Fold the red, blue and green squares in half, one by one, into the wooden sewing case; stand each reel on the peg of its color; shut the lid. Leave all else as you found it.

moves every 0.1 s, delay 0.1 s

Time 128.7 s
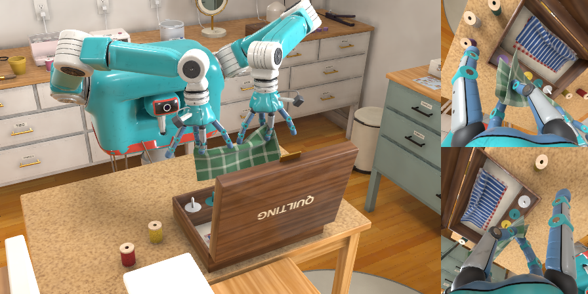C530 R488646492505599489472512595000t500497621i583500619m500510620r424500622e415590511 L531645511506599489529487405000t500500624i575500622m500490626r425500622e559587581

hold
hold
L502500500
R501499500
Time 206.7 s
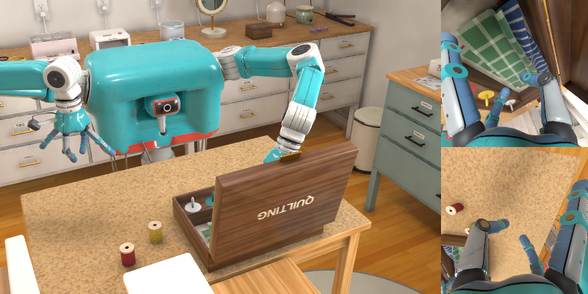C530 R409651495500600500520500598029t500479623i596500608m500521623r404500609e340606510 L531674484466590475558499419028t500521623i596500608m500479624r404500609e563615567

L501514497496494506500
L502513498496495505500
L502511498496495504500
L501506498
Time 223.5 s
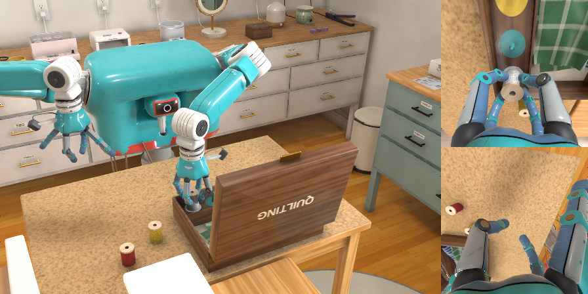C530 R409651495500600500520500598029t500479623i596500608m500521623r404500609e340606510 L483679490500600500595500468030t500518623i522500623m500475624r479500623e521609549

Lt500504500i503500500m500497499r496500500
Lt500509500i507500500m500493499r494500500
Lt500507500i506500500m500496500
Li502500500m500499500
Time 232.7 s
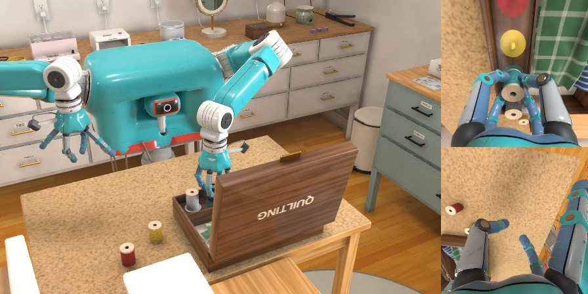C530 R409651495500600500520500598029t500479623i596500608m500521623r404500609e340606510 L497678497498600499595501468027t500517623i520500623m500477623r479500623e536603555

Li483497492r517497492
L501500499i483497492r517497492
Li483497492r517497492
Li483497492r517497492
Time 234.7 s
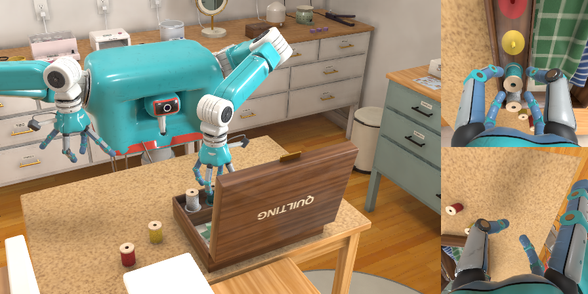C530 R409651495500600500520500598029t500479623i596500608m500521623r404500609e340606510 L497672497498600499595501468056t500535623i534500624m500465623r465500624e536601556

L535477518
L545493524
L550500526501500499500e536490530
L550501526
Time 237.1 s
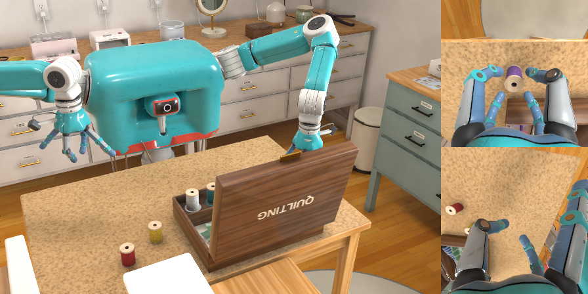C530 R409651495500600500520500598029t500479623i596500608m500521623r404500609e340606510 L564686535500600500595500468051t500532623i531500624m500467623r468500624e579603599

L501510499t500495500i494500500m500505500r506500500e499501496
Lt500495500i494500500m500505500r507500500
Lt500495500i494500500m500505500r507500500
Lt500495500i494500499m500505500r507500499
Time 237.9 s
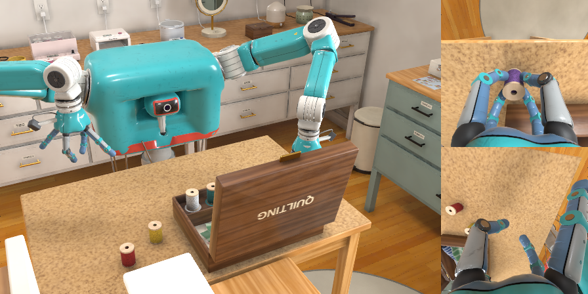C530 R409651495500600500520500598029t500479623i596500608m500521623r404500609e340606510 L564690535500600500595500468030t500520624i522500624m500477624r478500624e579605598

Lt500494497i488500495m500511495r512500495
Lt500491495i482500492m500518493r518500492
Lt500489495i481500492m500519492r519500491
hold
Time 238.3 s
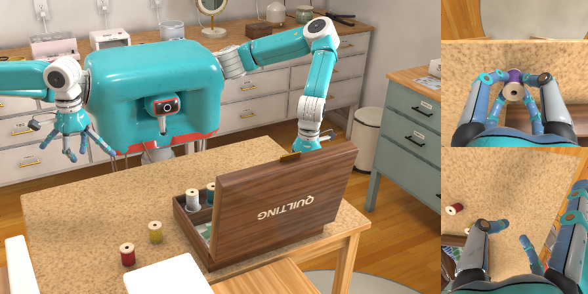C530 R409651495500600500520500598029t500479623i596500608m500521623r404500609e340606510 L564690535500600500595500468028t500519623i521500623m500478623r479500623e579605598

hold
L501487499
L501472499i482500491
L499458498
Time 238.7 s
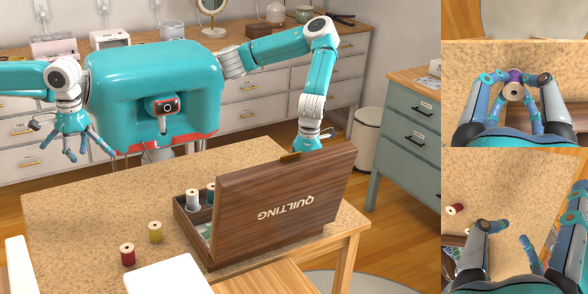C530 R409651495500600500520500598029t500479623i596500608m500521623r404500609e340606510 L564686535500600500595500468027t500519623i520500623m500478623r480500623e579604598

L496451496
L486452489
L474460482501500500500
L464475475e480484473
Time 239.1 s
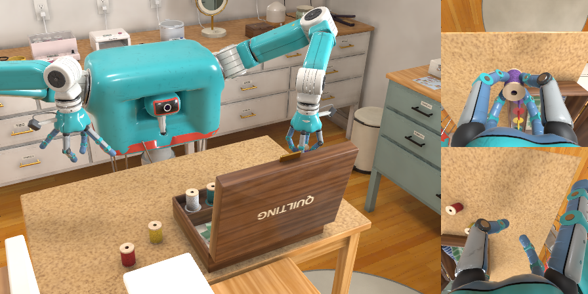C530 R409650495500600500520500598029t500479623i596500608m500521623r404500609e340606510 L559667532500600499595500468027t500519623i520500623m500478623r479500623e577598601

L458489470e476488466
L457500470e476494464
L460507473
L474515482
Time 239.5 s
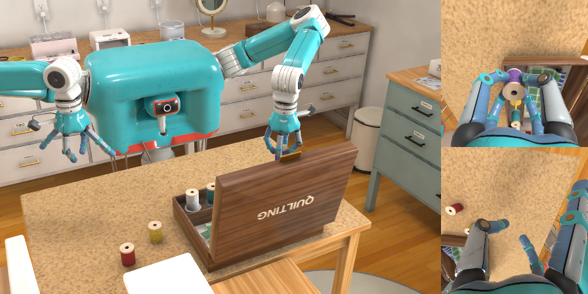C530 R409651495500600500520500598029t500479623i596500608m500521623r404500609e340606510 L541663520500600500595500468027t500519623i520500623m500478623r479500623e567593587

L488520491
L498514497
hold
L501500500
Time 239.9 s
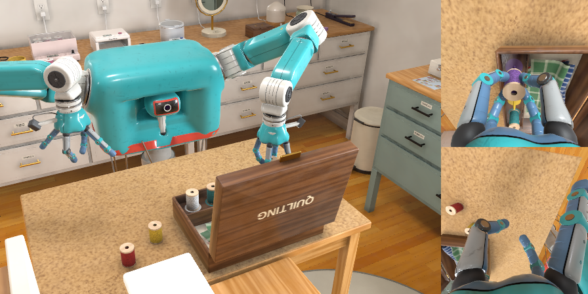C530 R409651495500600500520500598029t500479623i596500608m500521623r404500609e340606510 L536669516500600500595500468027t500519623i520500623m500478623r479500623e564595579

hold
hold
hold
L501501499
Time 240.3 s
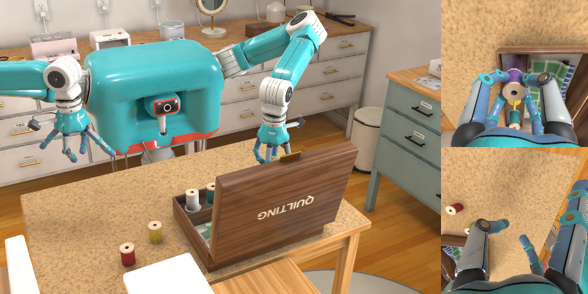C530 R409651495500600500520500598029t500479623i596500608m500521623r404500609e340606510 L536669517500600500595500468027t500519623i520500623m500478623r479500623e564595580

L502503500
L502505500
L502505500
L501505500
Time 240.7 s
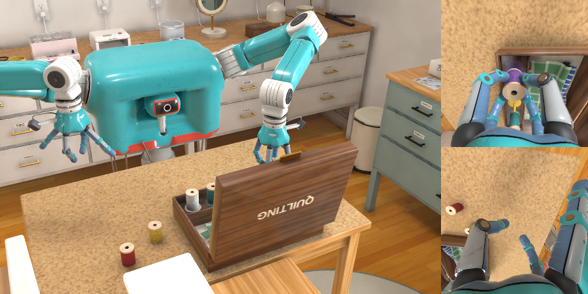C530 R409651495500600500520500598029t500479623i596500608m500521623r404500609e340606510 L536671517500600500595500468027t500519623i520500623m500478623r479500623e564596579

L501505499
L501505499
L501505499
L501505500
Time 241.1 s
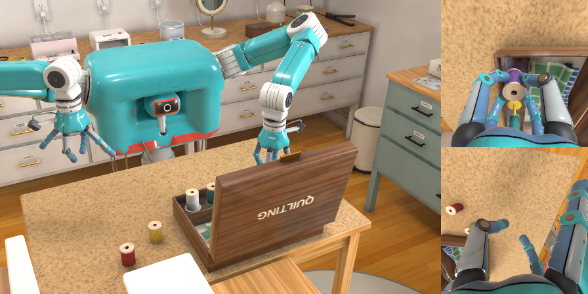C530 R409651495500600500520500598029t500479623i596500608m500521623r404500609e340606510 L537673517500600500595500468027t500519623i520500623m500478623r479500623e564597579

L501506500
L501506499
L500505499t500489495m499517493r518499492
L501504499
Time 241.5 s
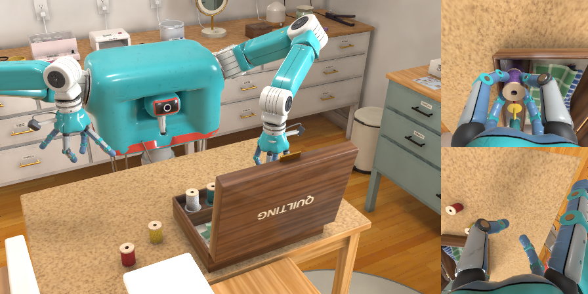C530 R409651495500600500520500598029t500479623i596500608m500521623r404500609e340606510 L537676517500600500595500468027t500519623i520500623m500478623r479500623e565598578

L501505499
L501505499
L501505499
L501504500
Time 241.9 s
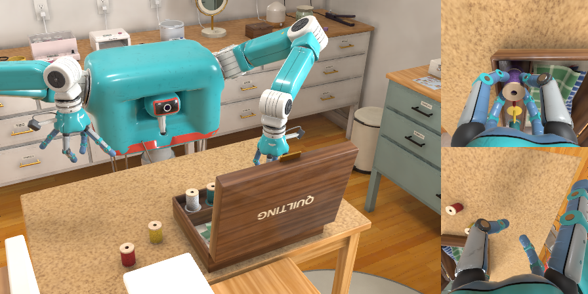C530 R409651495500600500520500598029t500479623i596500608m500521623r404500609e340606510 L537678517500600500595500468027t500519623i520500623m500478623r479500623e565599578

hold
hold
Lt500494497i489499495m499511496r511499495
Lt500499499i498500499m500502499r502500499
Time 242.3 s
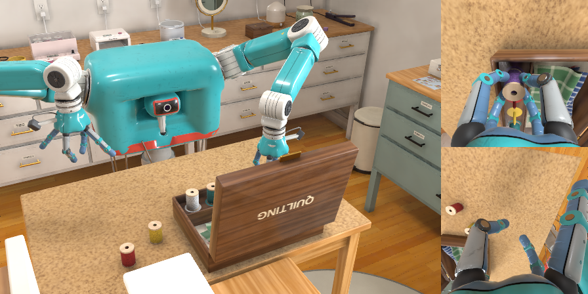C530 R409651495500600500520500598029t500479623i596500608m500521623r404500609e340606510 L537679517500600500595500468027t500519623i520500623m500478623r479500623e565599578

Lt500501500i501500500m500499500r499500500
Lt500502500i502500500m500498500r498500500
Lt500503500i503500500m500497500r497500500
Lt500506500i506500500m500494500r494500500
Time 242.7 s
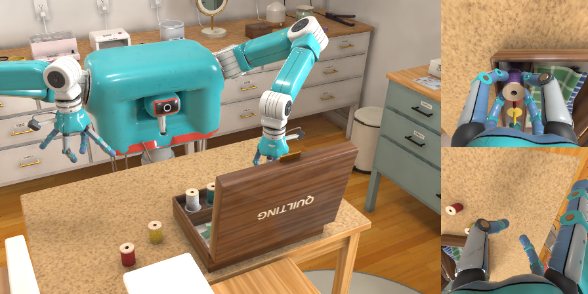C530 R409651495500600500520500598029t500479623i596500608m500521623r404500609e340606510 L537679517500600500595500468032t500521623i523500623m500476624r477500624e565599578

Lm500495500
Lm500498500r497500500
Li501500500
Lt500501500
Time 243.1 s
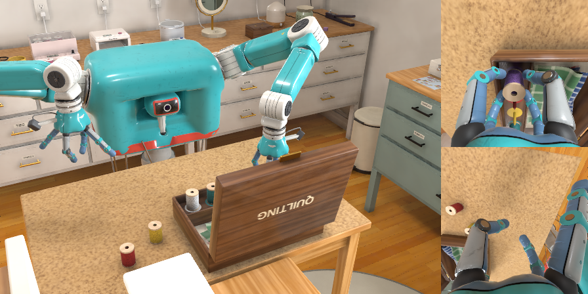C530 R409651495500600500520500598029t500479623i596500608m500521623r404500609e340606510 L537679517500600500595500468042t500527623i528500624m500471624r472500624e565599577

hold
hold
L501488499
L501475500
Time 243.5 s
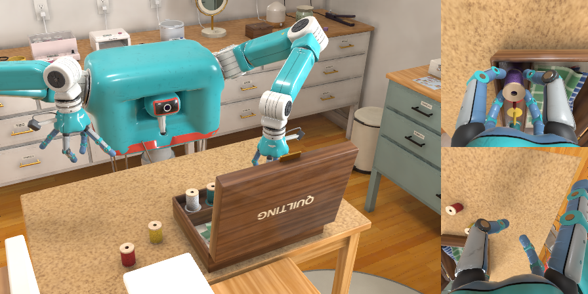C530 R409651495500600500520500598029t500479623i596500608m500521623r404500609e340606510 L537679517500600500595500468042t500527623i528500624m500472623r472500624e565599577

L502463505500501500500
L504458513500502500500
L509464526500505500500e509482532
L512473538500507500500e515486541
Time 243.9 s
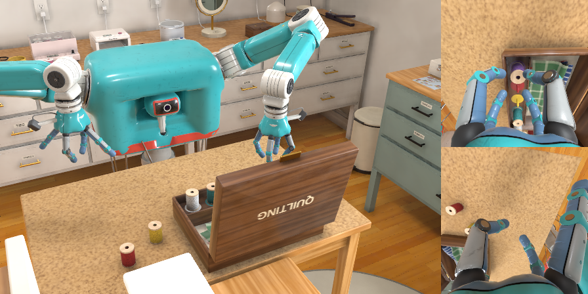C530 R409651495500600500520500598029t500479623i596500608m500521623r404500609e340606510 L538663521500600500594500466042t500527623i528500624m500472623r472500624e565594583

L514480544500508500500e518492546
L515484546501508500500
L515486545501508500500
L513486543500508500500
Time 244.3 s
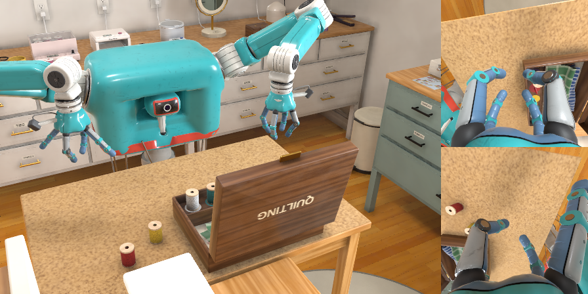C530 R409651495500600500520500598029t500479623i596500608m500521623r404500609e340606510 L543655541500600500589500455042t500527623i528500624m500472623r472500624e572590602

L511489535501506500500
L508492524501504500500
L504496511
hold
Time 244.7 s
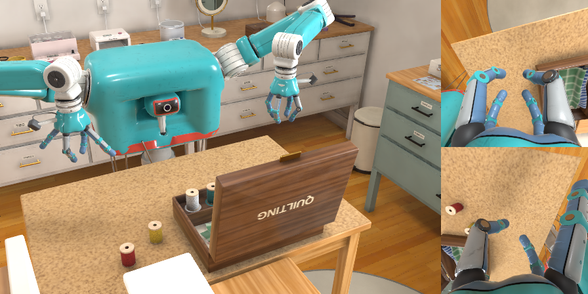C530 R409651495500600500520500598029t500479623i596500608m500521623r404500609e340606510 L547651554500600499585499448042t500527623i528500624m500472623r472500624e577593618

hold
hold
B499500504
B498500515
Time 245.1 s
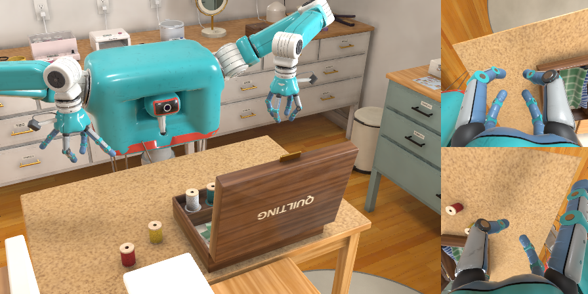C530 R409651495500600500520500598029t500479623i596500608m500521623r404500609e340606510 L547651554500600500585500448042t500527623i528500624m500472623r472500624e577593619

L501499500 B497500532
L501499502 B495500553
R502499501 B493501562
B492503568
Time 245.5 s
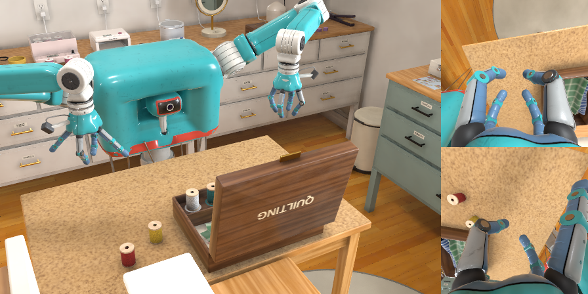C530 R419651493500600500510500599029t500479623i596500608m500521623r404500609e346606504 L550651566500600500590500457042t500527623i528500624m500472623r472500624e575593631

L500499500 B491505573
R501499499 B491506575
B492508572
B493510563
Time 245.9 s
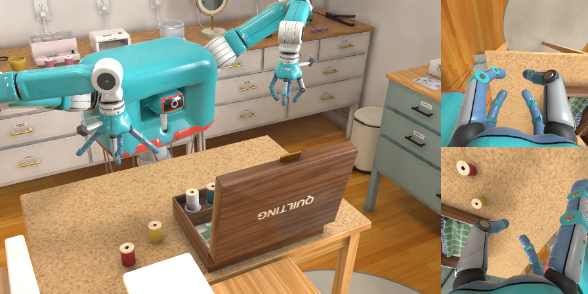C530 R438651493500600500492500600029t500479623i596500608m500521623r404500609e364606490 L553651589500600500597500474042t500527623i528500624m500472623r472500624e565593657

R500499500 B495512551
B497514536
R499499500
L499498499
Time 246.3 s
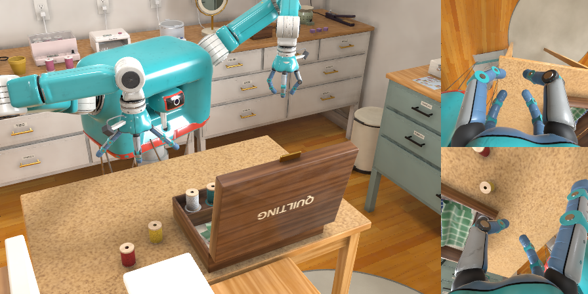C530 R449651494500600500481500598029t500479623i596500608m500521623r404500609e378605482 L553651602500600500599500485042t500527623i528500624m500472623r472500624e556593674

R497498501 L498498499
R498498501
hold
R500499501 L500498501
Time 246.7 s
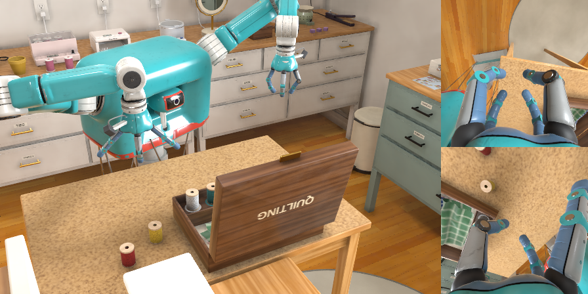C530 R449651494500600500480500598029t500479623i596500608m500521623r404500609e378605482 L552651603500600500599500486042t500527623i528500624m500472623r472500624e554593675

hold
hold
hold
Rt500499501m500501500 B500500500
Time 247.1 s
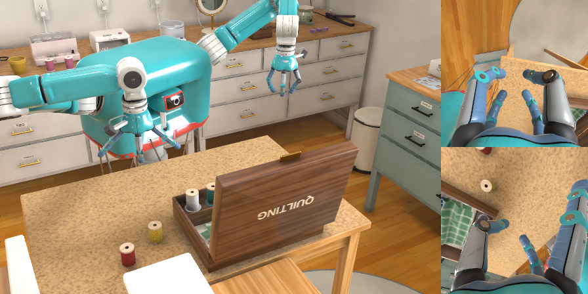C530 R449651495500600500480500598029t500479623i596500608m500521623r404500609e379605481 L552651603500600500599500486042t500527623i528500624m500472623r472500624e554593675

Rt500490504i495500504m500510503r504500503
Rt500474505i488500509m500528504r512500508
R499499500t500459502i481500513m500541502r519500512 L500499499
Rt500461497i481500511m500541497r518500510
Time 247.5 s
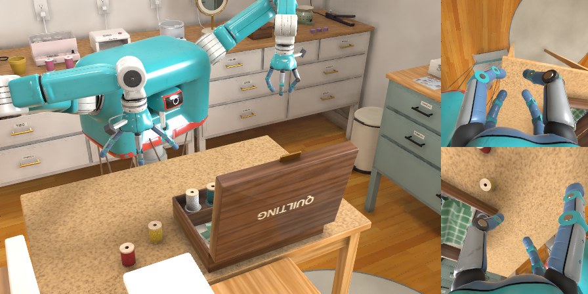C530 R449651495500600500479500598063t500461628i589500614m500538627r412500615e379605482 L551651604500600500599500486042t500527623i528500624m500472623r472500624e553593676

R498498501m500528495
R498498501t500487496 L499498501
hold
hold
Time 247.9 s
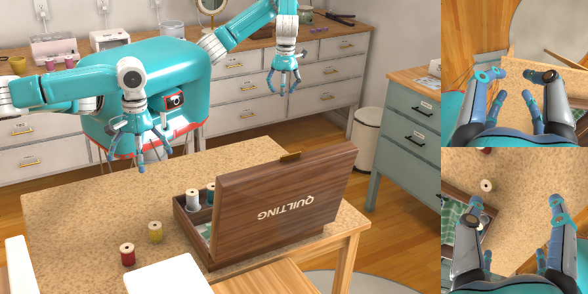C530 R449651495500600500479500598126t500428624i574500623m500571624r426500622e379606481 L552651603500600500599500486042t500527623i528500624m500472623r472500624e554593676

R498502490500504500500t500506500i493500501m500495500r507500501
R497507478500508500500t500513500i487500500m500488500r513500501
R497512465500512500500r512500500 L499499501
R496515456500515500500t500509499i490500499m500490499r511500499
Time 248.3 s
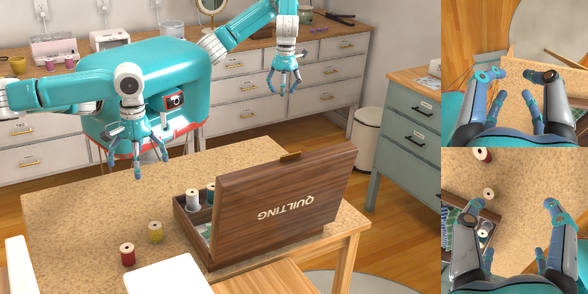C530 R448653488500600500488500599114t500436624i564500624m500564624r436500624e377607481 L552651603500600500599500486042t500527623i528500624m500472623r472500624e554593675

R495515453500516500500t500506499i489500499m500490499r510500499
R494516452500517500500t500505500i488500500m500489500r512500500
R495516452499517500500t500505500i487500500m500488500r513500500
R495517453499516500500t500506500i487500500m500488500r513500500
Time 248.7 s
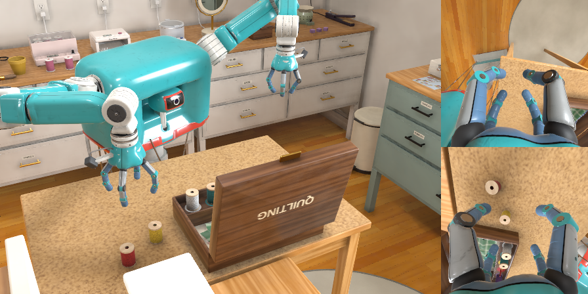C530 R446660467500600501512499599094t500444623i551500623m500552623r449500623e376611480 L552651603500600500599500486042t500527623i528500624m500472623r472500624e554593675

R495523459499514500500t500508500i494500500m500489500r506500500
R496529467499511499500t500509500i495500500m500495500r505500500
R498529481500507499500t500509500i496500500m500496500r504500500
R499523493t500508500
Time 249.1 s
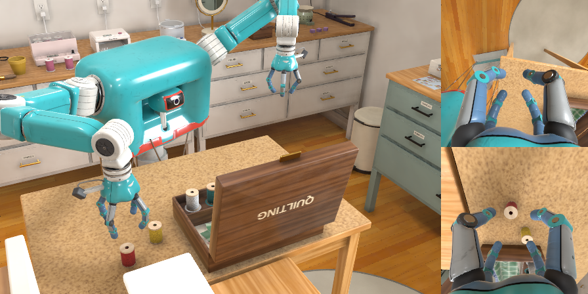C530 R445672451500600500531500595073t500454623i542500623m500541623r458500623e378615478 L552651603500600500599500486042t500527623i528500624m500472623r472500624e554593675

R499512499t500501500i494500500m500494500r506500500e502501499
R499503501499500500500t500505499i488500498m500488498r512500498
R500498501t500502500i498500500m500498500r502500500
Ri504500500m500504500r496500500 L499499501
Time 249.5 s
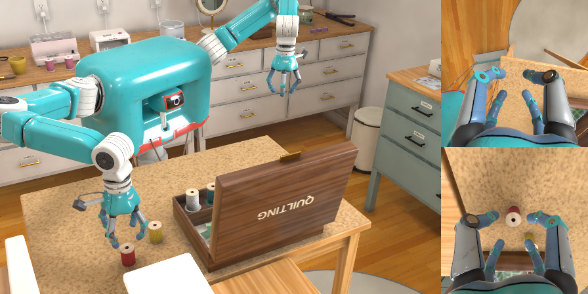C530 R445677450500600500532500595060t500460623i533500622m500533622r467500622e378617478 L552651603500600500599500486042t500527623i528500624m500472623r472500624e554593675

Ri506500501m500506501r494500501
hold
R499498501
R498497501
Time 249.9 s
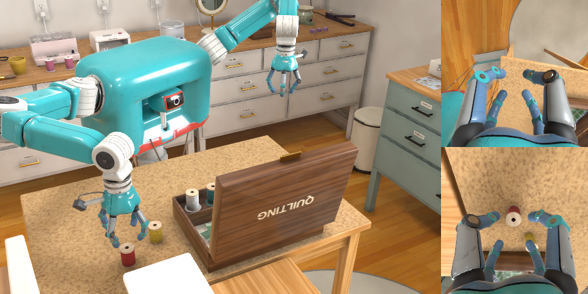C530 R445677450500600500532500595064t500461623i538500623m500538623r462500623e378617478 L552651603500600500599500486042t500527623i528500624m500472623r472500624e554593675

hold
hold
hold
R499508499t500505500i495500500m500495500r505500500
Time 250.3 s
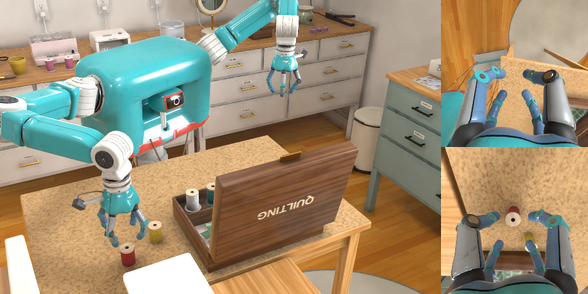C530 R444676450500600500532500595064t500461623i538500623m500538623r462500623e378617478 L552651603500600500599500486042t500527623i528500624m500472623r472500624e554593675

R498517498
R498523498t500505500i495500500m500495500r505500500
R499523499t500505500i495500500m500495500r505500500
R499522500t500505500i495500500m500495500r505500500
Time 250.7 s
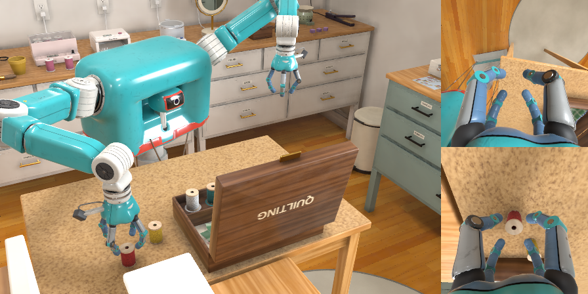C530 R444684449500600500532500595054t500466623i533500623m500534623r467500623e378619477 L552651603500600500599500486042t500527623i528500624m500472623r472500624e554593675

R500518500t500505500i495500500m500495500r505500500
R500510500t500505500i495500500m500495500r505500500
Rt500505500i495500500m500495500r505500500
Rt500505500i495500500m500495500r505500500
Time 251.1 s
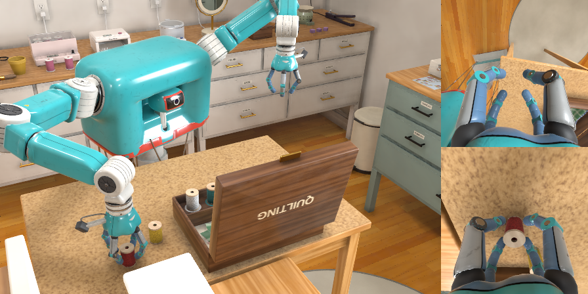C530 R444691449500600500532500595042t500472623i528500623m500528623r472500623e379622477 L552651603500600500599500486042t500527623i528500624m500472623r472500624e554593675

Rt500505500i495500500m500494500r505500500
Rt500505500i495500500m500494500r505500500
Rt500505500i495500500m500494500r505500500
Rt500505500i495500500m500497500r505500500
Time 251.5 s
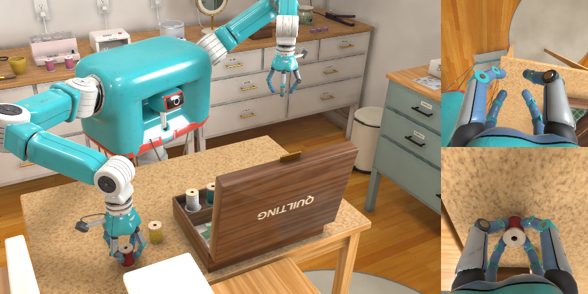C530 R444691449500600500532500595031t500478623i522500623m500522624r477500623e379622477 L552651603500600500599500486042t500527623i528500624m500472623r472500624e554593675

R499499501t500503499i496500498m500495498r504500498
Rt500507496i490500495m500488494r511500495
Rt500511494i484500492m500482491r517500491
Ri484500492m500482491r517500492
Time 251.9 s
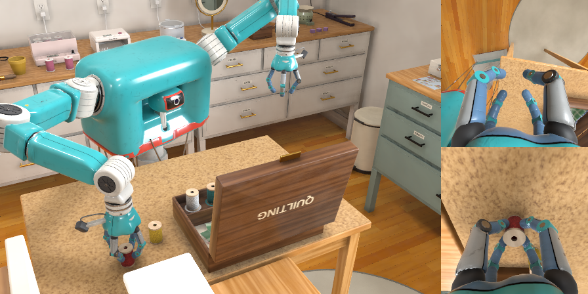C530 R444691449500600500532500595028t500479623i521500623m500521623r479500623e379622477 L552651603500600500599500486042t500527623i528500624m500472623r472500624e554593675

Rt500511495m500483492
hold
hold
R499486500
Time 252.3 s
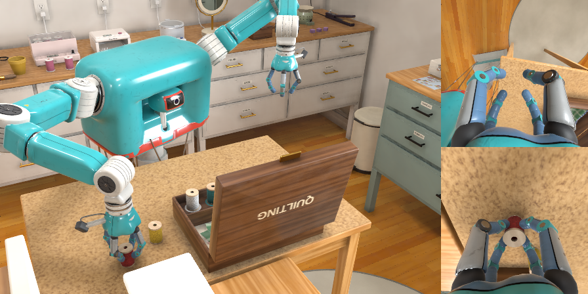C530 R444691449500600500532500595027t500480623i520500622m500521623r479500623e379622477 L552651603500600500599500486042t500527623i528500624m500472623r472500624e554593675

R499473501
R502460503
R506453507
R515453513
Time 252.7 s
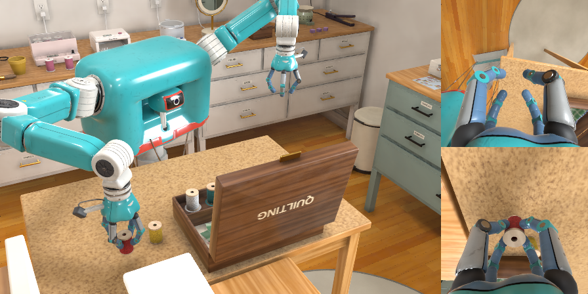C530 R445678450500600500532500595027t500480623i520500622m500521623r479500623e378619477 L552651603500600500599500486042t500527623i528500624m500472623r472500624e554593675

R523459519
R532471526e523487499
R537482530
R540491533
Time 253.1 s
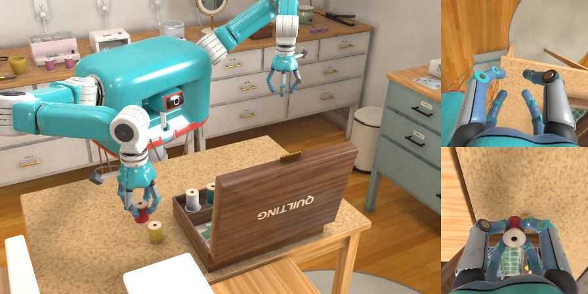C530 R456664459500600500532500595027t500480623i520500622m500521623r479500623e384613478 L552651603500600500599500486042t500527623i528500624m500472623r472500624e554593675

R540497533501500500500
R541499533
R541498533
R541498533
